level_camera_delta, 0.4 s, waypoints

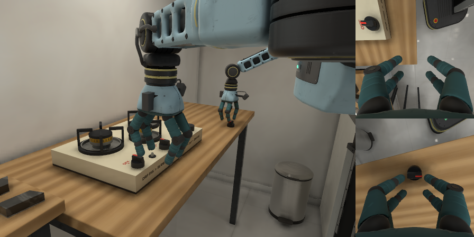R 255 319 1156, 0 100 0, -63 0 -77, 37, tips 18 -27 131, 19 26 130, -19 25 130, -19 -25 130. L -29 199 456, 0 100 1, 87 0 -49, 49, tips 19 32 131, 19 -32 131, -19 -32 131, -19 32 131. Base. Camera 361, 1 28 96, 100 -3 0

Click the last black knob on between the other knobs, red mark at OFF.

R500518501500500500505t500498500i500502501m500503501r500497501 L500500500500500500501t500500501i500500500m500500500r500500500 B500500500
